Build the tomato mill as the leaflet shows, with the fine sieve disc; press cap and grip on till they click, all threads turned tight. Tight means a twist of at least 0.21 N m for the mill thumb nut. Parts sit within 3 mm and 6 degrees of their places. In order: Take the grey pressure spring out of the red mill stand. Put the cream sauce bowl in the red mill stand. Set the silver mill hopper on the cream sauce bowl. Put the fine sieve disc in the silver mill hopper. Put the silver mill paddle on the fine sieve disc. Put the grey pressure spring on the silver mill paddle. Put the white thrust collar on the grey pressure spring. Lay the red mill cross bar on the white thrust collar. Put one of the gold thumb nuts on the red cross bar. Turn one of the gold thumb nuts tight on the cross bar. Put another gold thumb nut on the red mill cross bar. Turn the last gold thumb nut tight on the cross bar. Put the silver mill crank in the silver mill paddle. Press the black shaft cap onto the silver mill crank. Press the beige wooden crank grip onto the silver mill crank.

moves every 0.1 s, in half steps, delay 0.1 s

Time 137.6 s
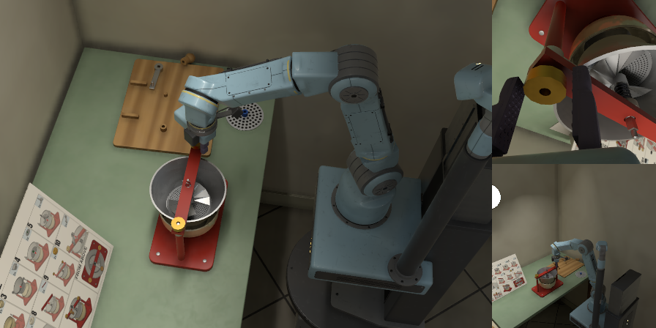C556 R485822473500600499576500435043e562744468

R506500515500402500500
R502500516500404500500
R497500514500410500500
R494500513500416500493
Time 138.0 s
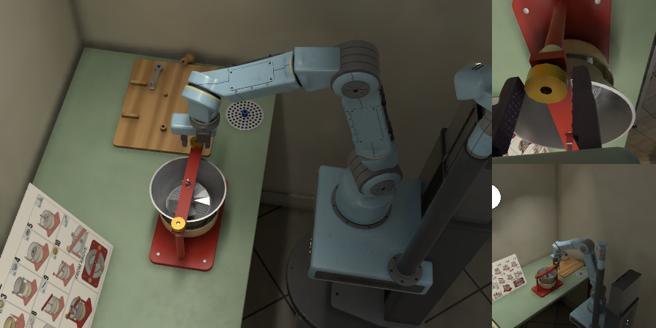C556 R486822476500600499600500504043e563743470

R495500508500442500500
R494500502500476500460
hold
hold
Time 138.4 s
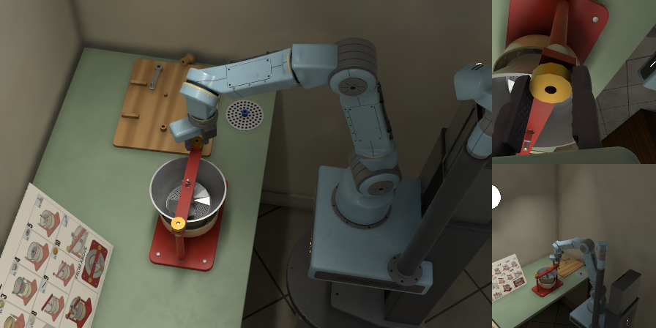C556 R485822478500600500589500545031e562744472

hold
hold
hold
R502500495500534500500
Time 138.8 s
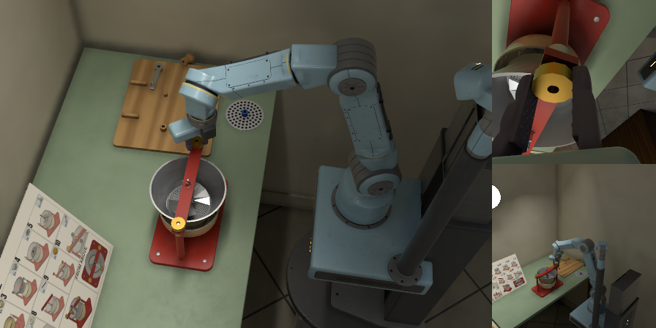C556 R485822478500600500589500545030e561744472

R503500490500568500500
R501500487500584500500
R499500485500592500500
R496500484500598500500e497502480
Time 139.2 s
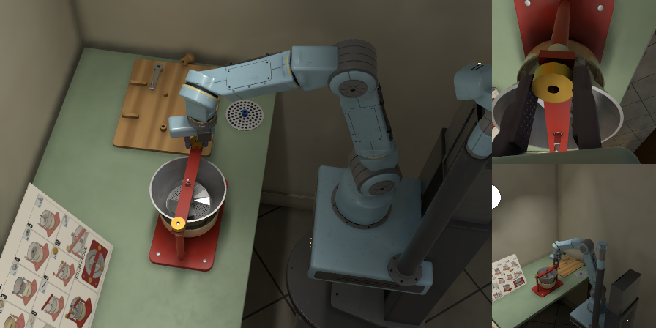C556 R485822476500600500600500506030e562744470

R494500485500602500500
R491500486500600500500
R489500487500602500500
R488500490500602500500
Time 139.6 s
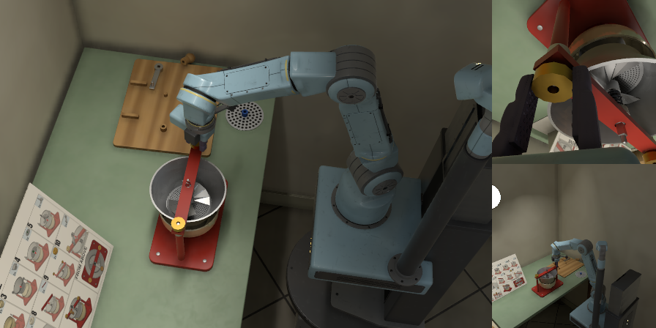C556 R484822474500600499576499435030e560744467

R486500490500604500500
R485500493500604500500
R484500497500610500500e483510470
R483500500500612500500
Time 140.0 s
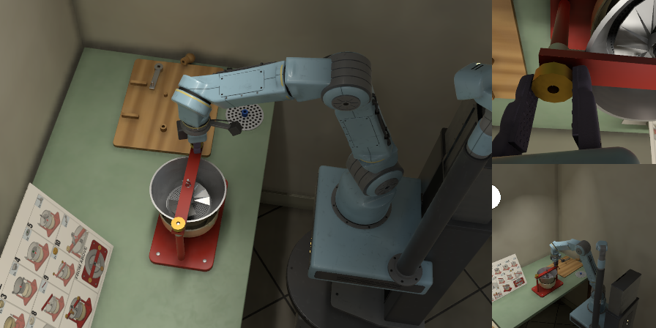C556 R481822473500600499508499400030e558746463

R484500504500610500500
R485500506500612500500
R486500509500614500500
R489500510500612500500
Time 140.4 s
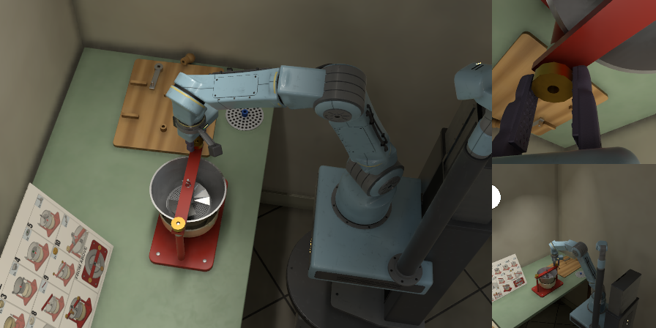C556 R478822474500600499431499428030e554748457

R492500512500610500500e485516465
R494500513500614500500e485518459
R499500513500610500500e485518461
R502500512500612500500
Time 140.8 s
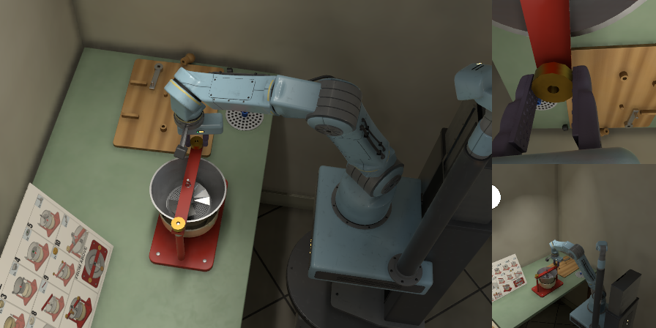C556 R477822477500600499400500505030e551751450

R504500511500612500500
R508500510500612500500
R509500507500614500500
R513500506500616500500
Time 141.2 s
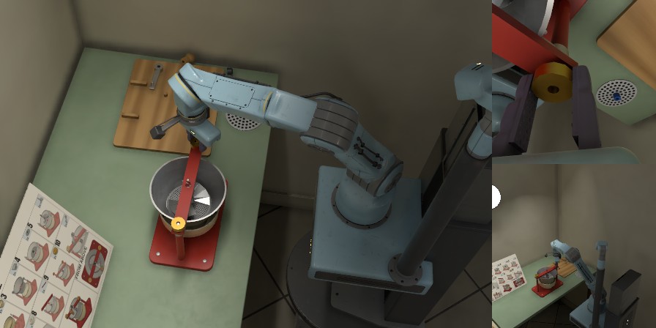C556 R479822480499600499437501577030e549755441

R513500501500614500500e476546434
R513500500500614500500
R513500495500612500500
R512500493502614499500
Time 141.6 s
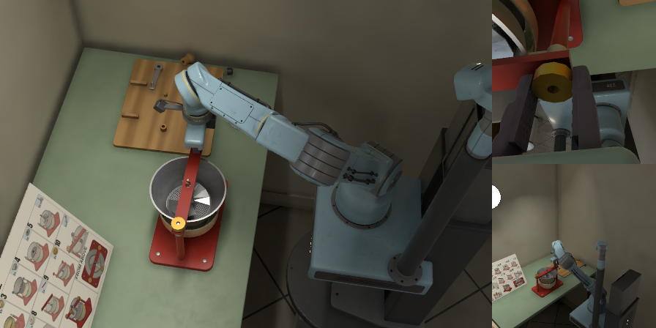C556 R482823480499600499517501599030e545764428

R511500490502612499500
R508500488500606500500
R507500489500594500500e462574461
R505500490502574499500e456580467
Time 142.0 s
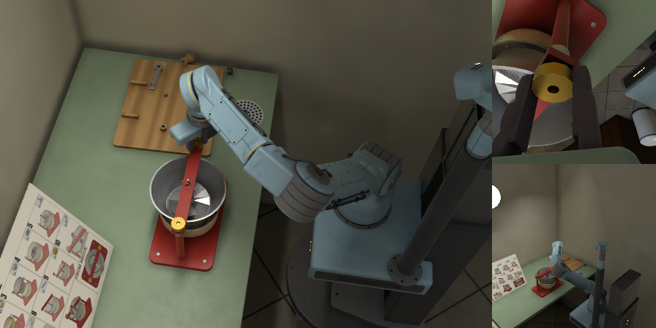C556 R484823478499600499585501553030e538778416

R502500495502538499500e472552481
hold
R502500499500500500500
hold
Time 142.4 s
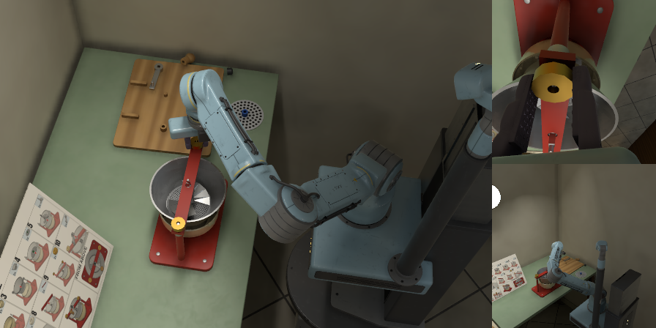C556 R485823477499600500598501521030e532789412

R502500499500500500513
hold
R501500502500488500500e493510498
R503502508500460500500
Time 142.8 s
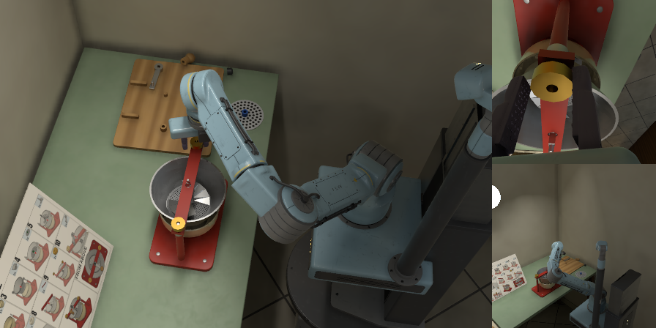C556 R485823476499600499598501521043e532789412

R503502514502430499500
R497498516500408500500e534434528
R488500515500396500500e536424540
R486500514500392500500e534430545
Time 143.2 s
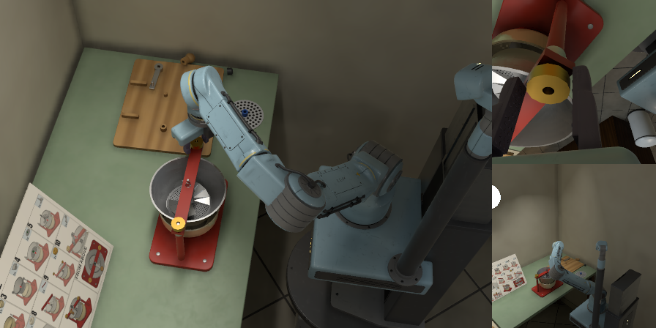C556 R484823479499600500571501570043e535782415

R484500508500390500500
R481498505500392500500
R482498503500392500500
R480500499500392500500
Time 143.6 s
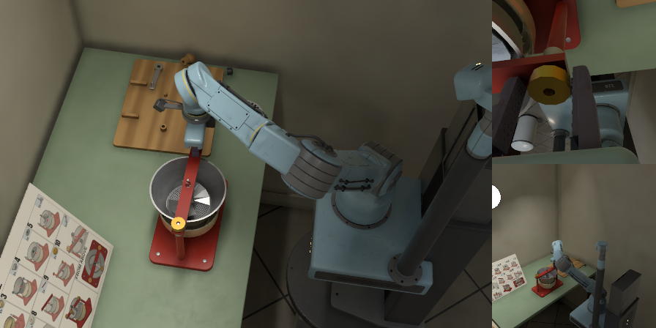C556 R481823481499600500496500600043e541768426

R481500494500392500500
R484498491500394500500
R487498488500394500500
R488500485500394500500
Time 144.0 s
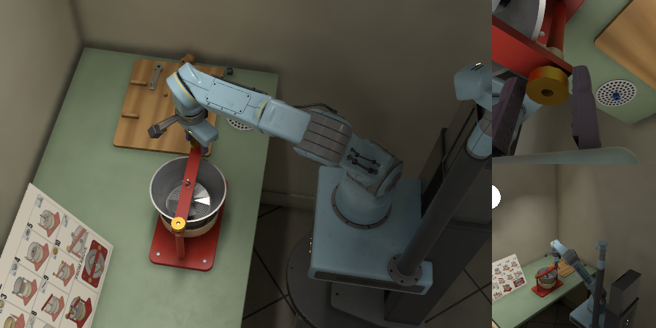C556 R477823480499600499424500565043e546758438

R491500482499392498500
R496500482499392498500e513480536
R499500481500392500500e514482531
R504500482500392500500e517482530
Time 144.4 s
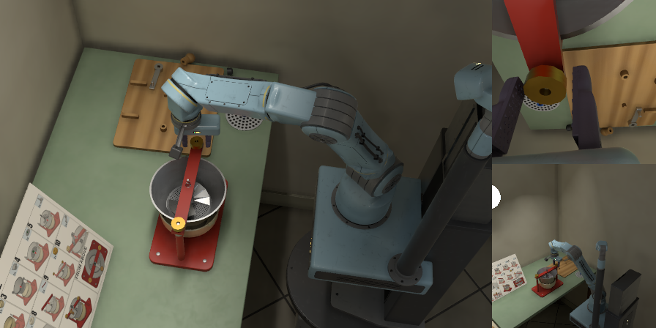C556 R476823476500600499401500488043e550752448

R508500482500392500500e518484532
R511500483500390500500e520484531
R514500486500394500500e519486527
R515500490500392500500
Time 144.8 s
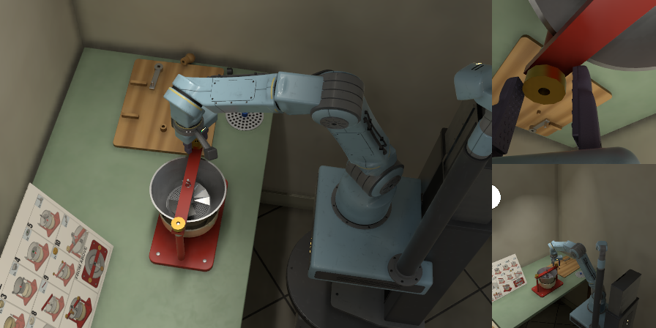C556 R478823472500600499441499419043e553749454

R517500494500396500500
R515500501500408500500
R512498504500430500493
R506500504500462500500
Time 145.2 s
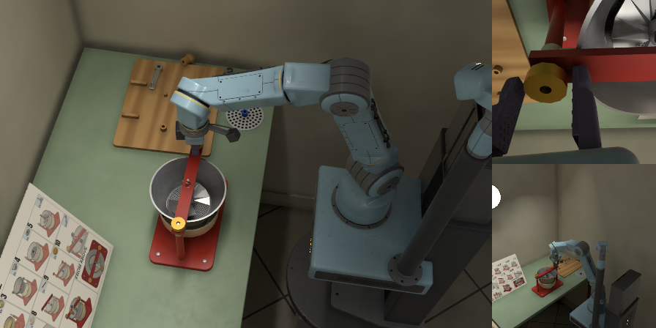C556 R481823472500600499510499401043e557746460

R501500504500488500460
R498500501500498500464
R499500498
hold
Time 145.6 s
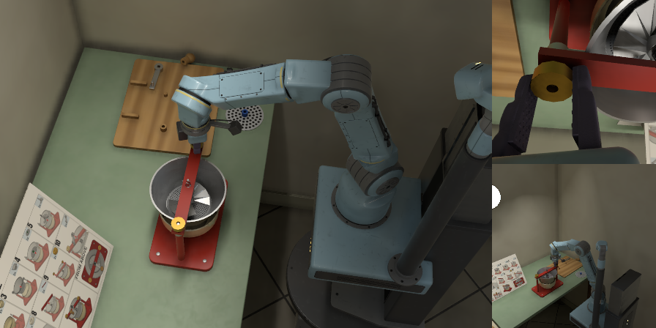C556 R481823473500600499521499402031e558746462

R499500496499512498500
R494500496500542500500
R490500497500574500500
R487500499500598500500e485510471
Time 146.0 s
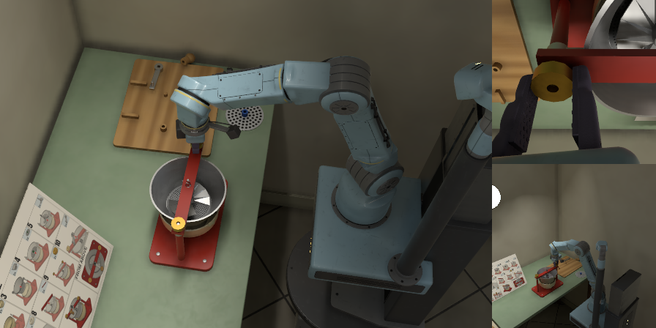C556 R481823473500600499500499400030e557746461

R485500501500610500500e483514466
R487500505500616500500e481514466
R488500507500618500500e482514468
R490500508500618500500e483516466
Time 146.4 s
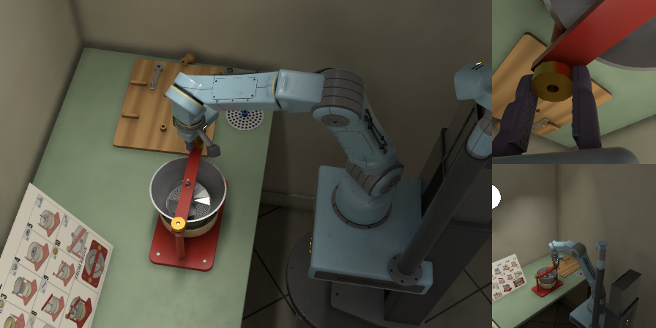C556 R478823474500600499428500431030e554748455

R493500511500618500500e484518461
R495500510500616500500e483520459
R498500511500620500500e483522455
R502500510500618500500e483524453
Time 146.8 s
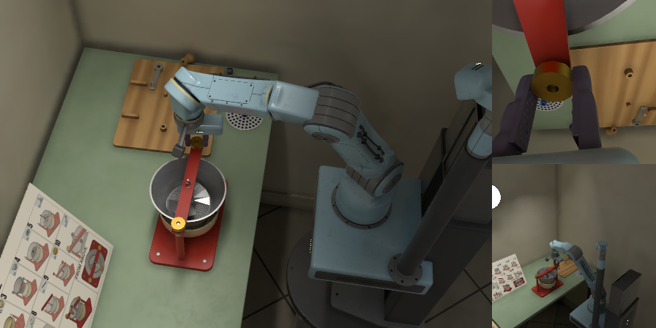C556 R477823478500600499401500511030e551752448

R503500509500616500500e481528449
R507500508501616502500e480534446
R508500505501618502500e478540440
R510500503500618500500
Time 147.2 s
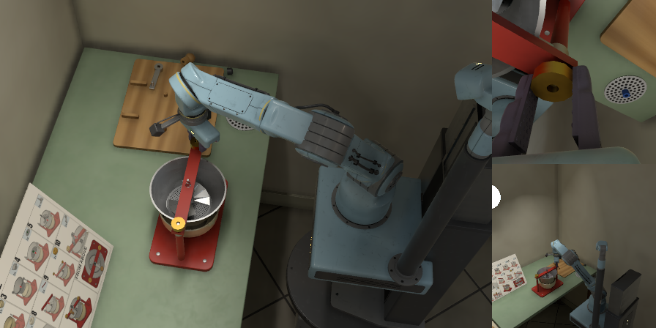C556 R480823480500600499444501583030e547758437

R511500500500618500500
R512500498503618501500
R511500496503616501500
R510500492502616499500
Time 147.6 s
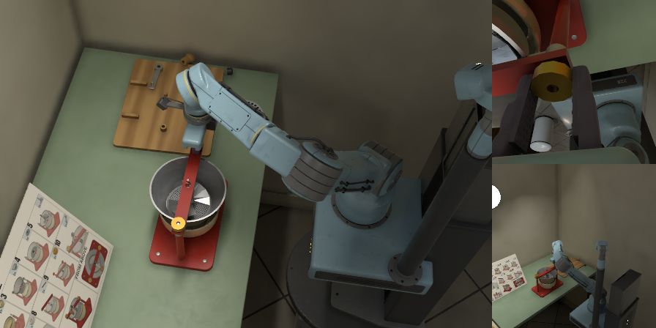C556 R483823480499600499528501596030e542768424

R509500490502618499500
R506500487503618501500
R506500487502614499500e459586464
R502500489502602499500e452594473
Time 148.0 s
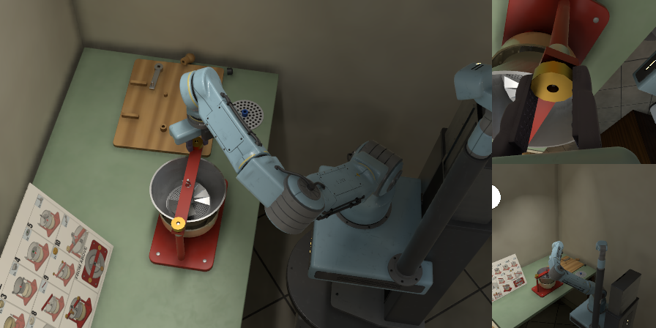C556 R485823477499600499591501541030e534783414

R501500491502578499500e453586483
R500500496504544499500
hold
R502500499502504499500
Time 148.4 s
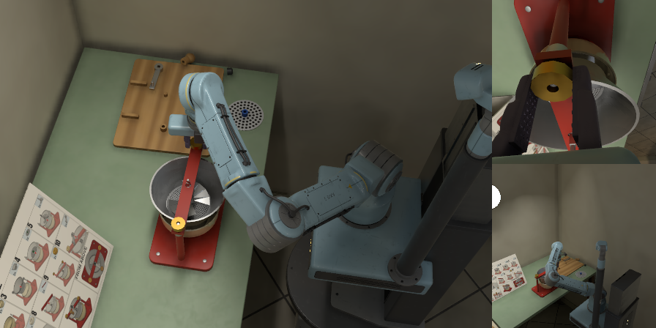C556 R485823475499600499600501496030e526799411

hold
R500500500500502500513
hold
hold
